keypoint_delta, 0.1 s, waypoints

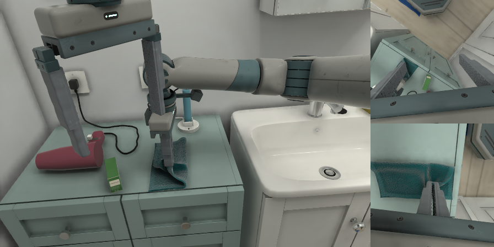R -72 446 549, 0 100 1, -9 1 -100, 4. L -104 188 322, 0 100 0, -67 0 -74, 128. Camera 500, -3 51 86, 100 6 0

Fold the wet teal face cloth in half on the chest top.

R489502484505500504496500496 L500500500500500501500500501
